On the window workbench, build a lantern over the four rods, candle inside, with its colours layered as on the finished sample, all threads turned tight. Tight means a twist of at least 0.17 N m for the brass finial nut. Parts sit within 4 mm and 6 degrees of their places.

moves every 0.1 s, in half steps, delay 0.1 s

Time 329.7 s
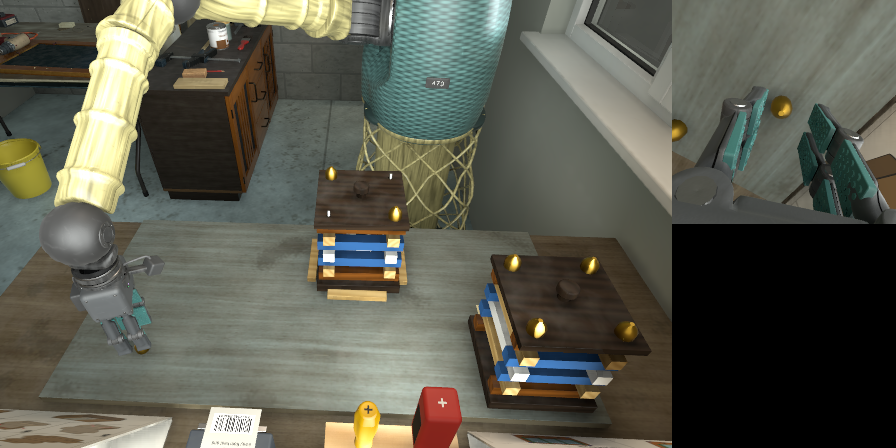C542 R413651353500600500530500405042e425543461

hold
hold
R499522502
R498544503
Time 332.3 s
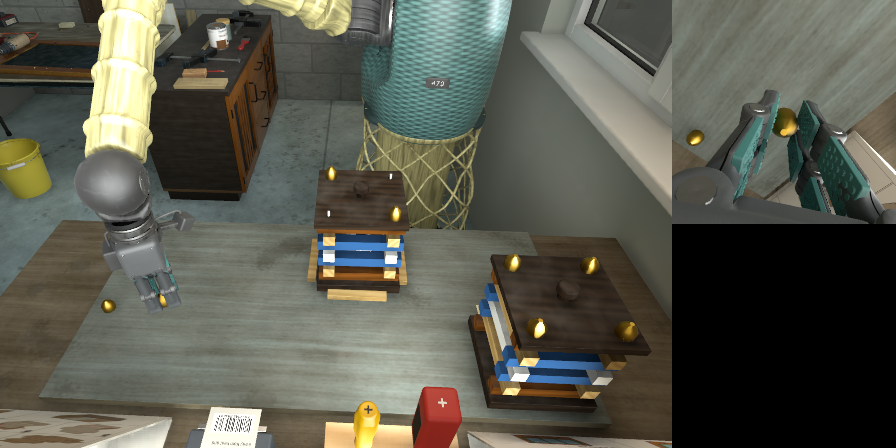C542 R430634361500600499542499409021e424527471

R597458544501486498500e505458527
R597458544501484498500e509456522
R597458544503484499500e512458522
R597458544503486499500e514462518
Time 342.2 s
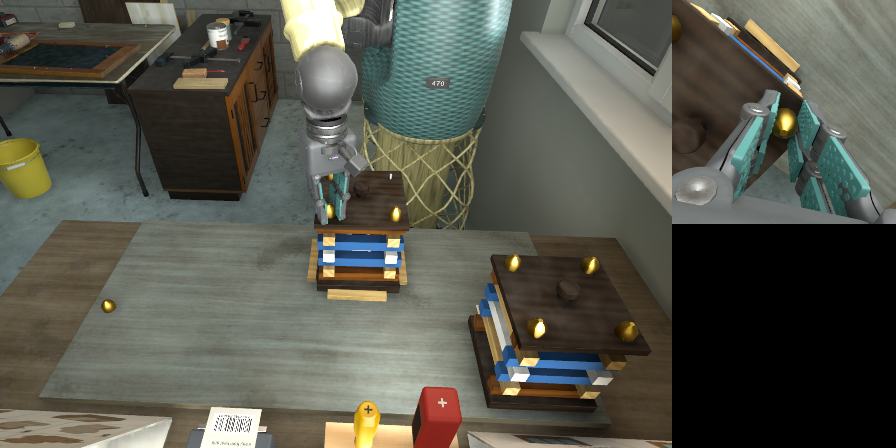C542 R498614392501600500407501463021e473477479

R501496498500602500500
R501496498500604500500
R501496498500604500500e591484491
R501496498502604501500
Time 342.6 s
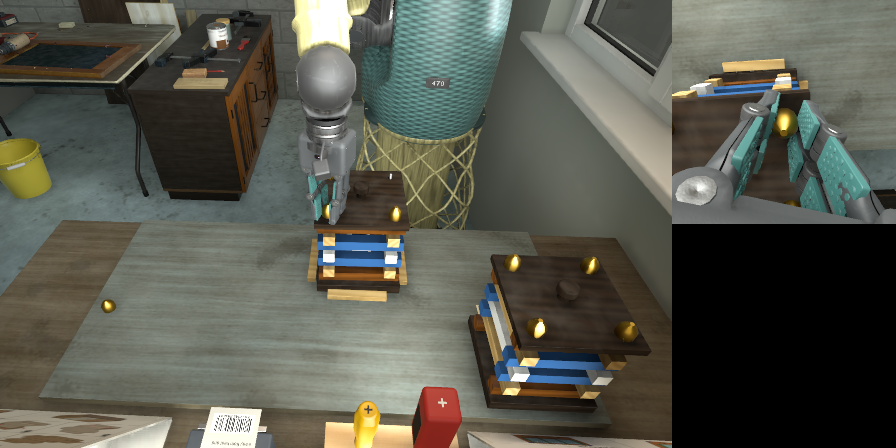C542 R498614392501600500408501539021e491472477

R501496498500600500500e586494490
R501496498499584502500
R501496498499562502500
R501496498499534502500
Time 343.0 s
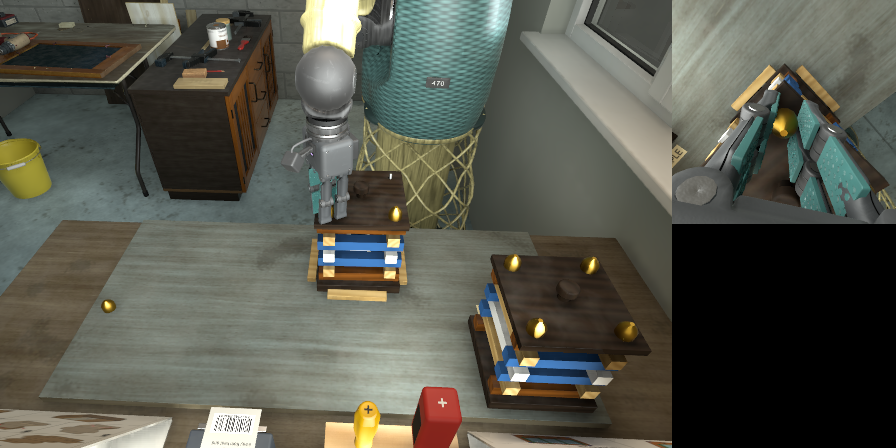C542 R498614392501600500461500592021e509470475

hold
R501496498500500500500
hold
R500500500500500500500
hold
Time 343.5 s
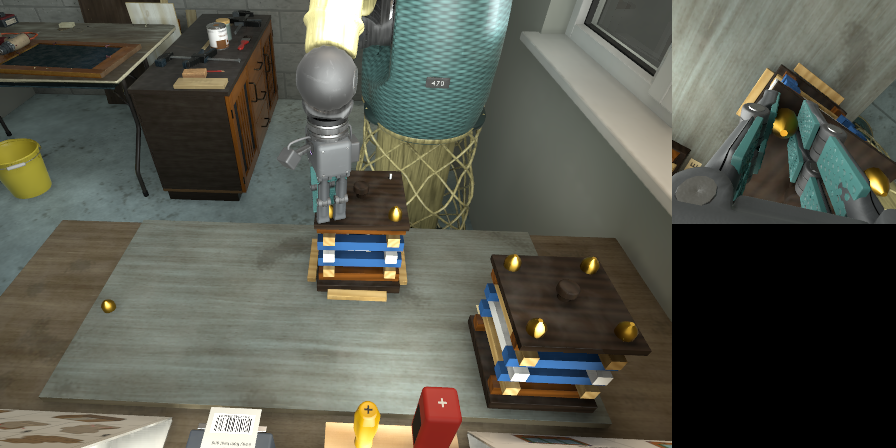C542 R498614392500600500471500596021e514471475

hold
hold
R500500500500500500500
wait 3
R500500500500496500510
R500498500500474500509
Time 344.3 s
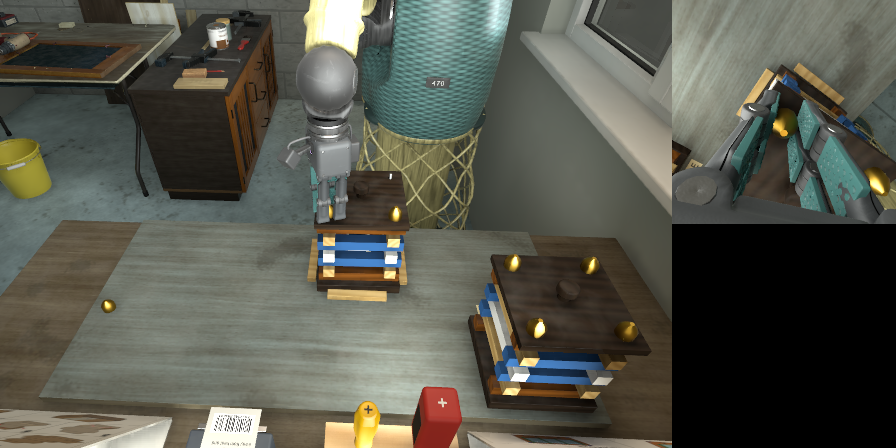C542 R498614392500600500471500596021e514471475

R500496500500450500500
R500496500500424500500
R500498500500406500500
R500500500500398500500
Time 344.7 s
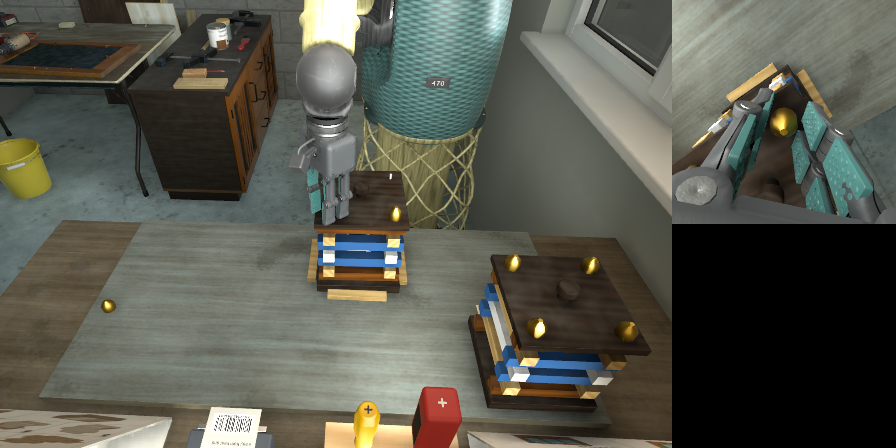C542 R498613392500600500433500574030e505470476

R500500500500396500500
R502500501500396500500e408518508
R502500501500398500500
R502502501500398500500
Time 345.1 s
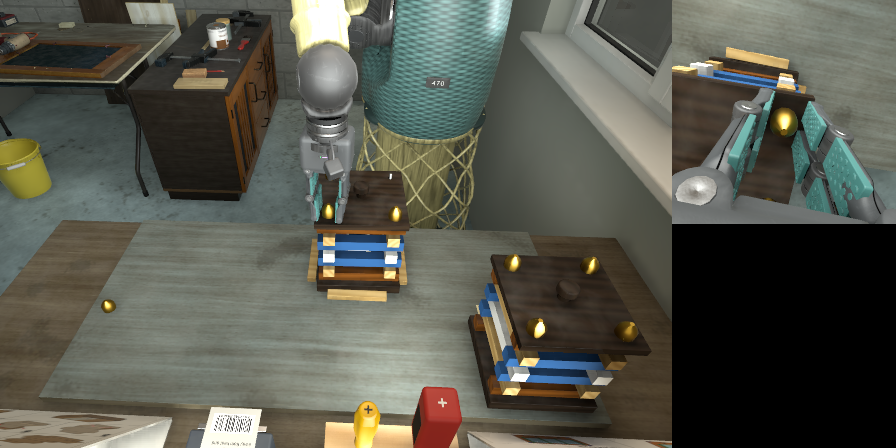C542 R498613392501600500400501505030e486473478

R500502500500398500500e410532505
R500500500500396500500
R502500501500396500500
R502500501500398500500e420544504
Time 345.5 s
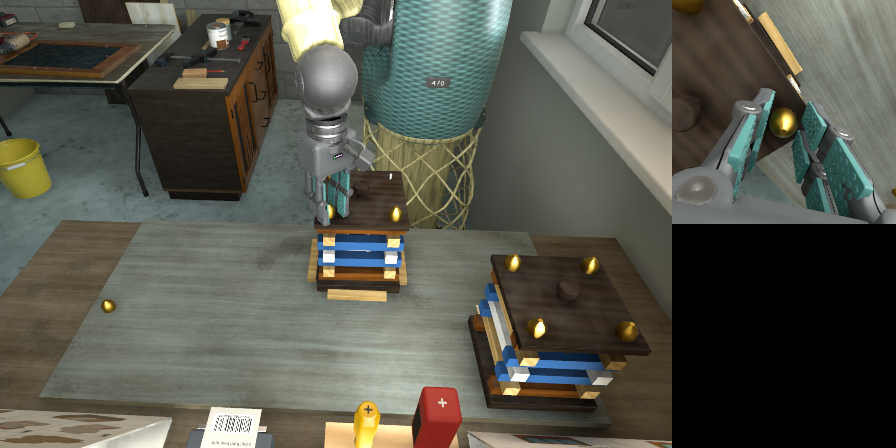C542 R498614392500600500425500433030e467479479

R503500499500398500500
R500500500500396500500
R502500501500396500500
R502500501500398500500e436550500
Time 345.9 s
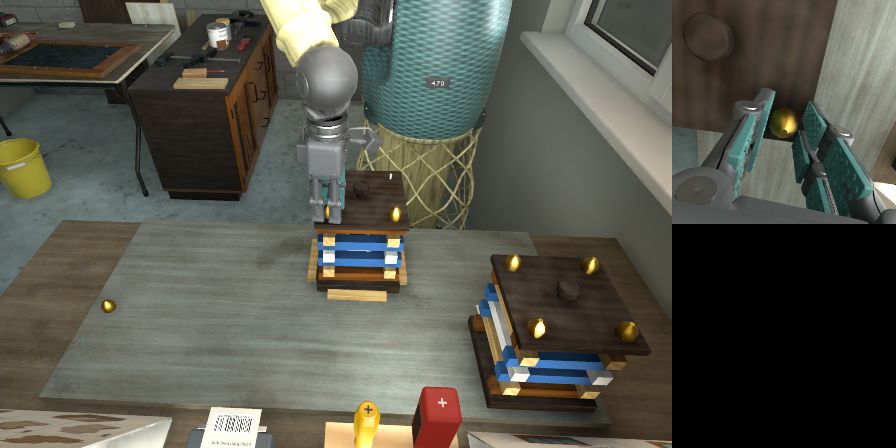C542 R498613392500600500494500400030e451489479

R502500501500398500500
R500502500500396500500
R502500501500396500500
R502500501500396500500e455548500
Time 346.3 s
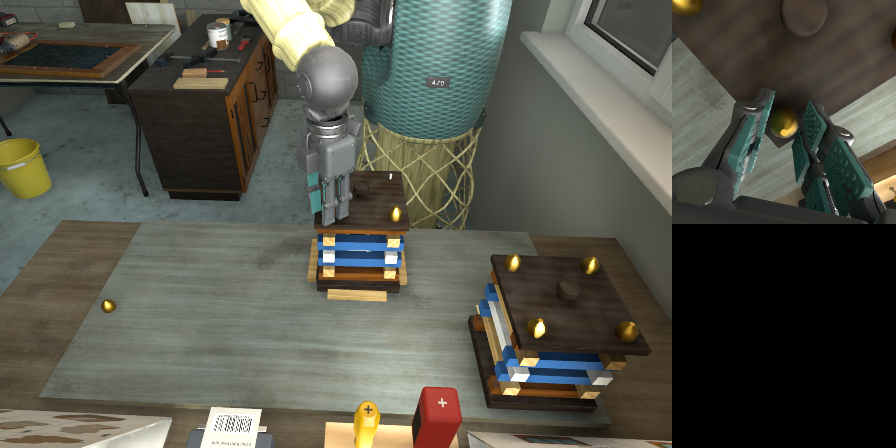C542 R498614392500600500566500424030e439499479

R503500499498396499500
R502502501501396498500
R502500501500400500500e471540498
R503498499500416500500
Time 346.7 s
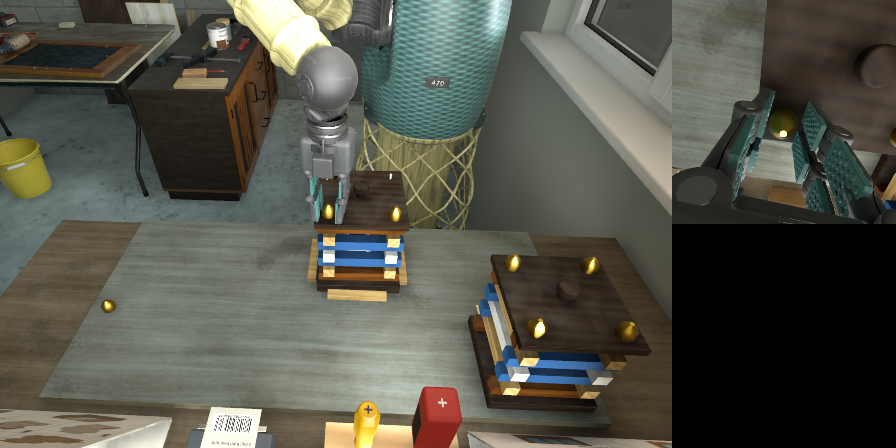C542 R498614392500600500600500492030e430508479

R502500501500442500470
R500500500500490500500
R503500499500536500500
R503498499500574500500e516476501
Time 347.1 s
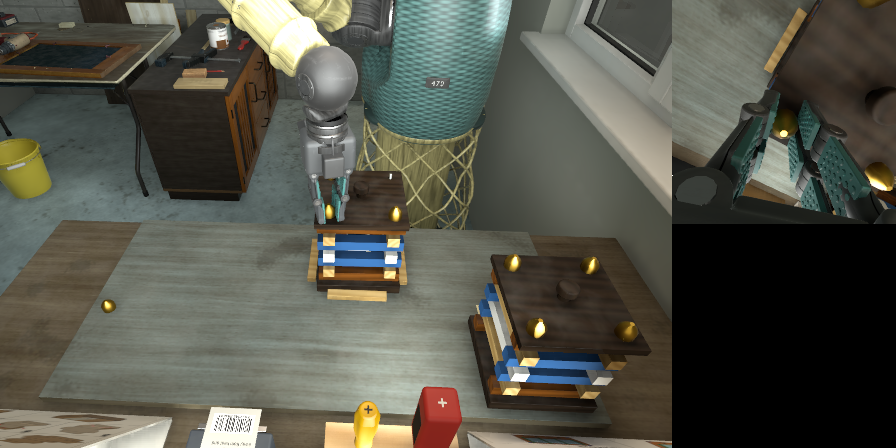C542 R498614392500600500598500519021e427513479

R503498499500596500500
R503498499500604500500
R503498499500604500500e534460502
R502498501500604500500
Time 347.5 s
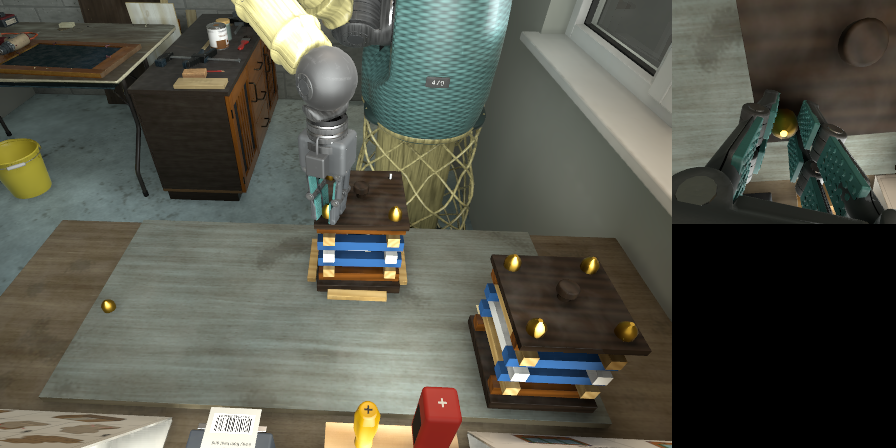C542 R498614392500600500592500460021e433506479

R500498500500604500500
R500498500500604500500e547454501
R500498500500604500500
R500498500502604501500
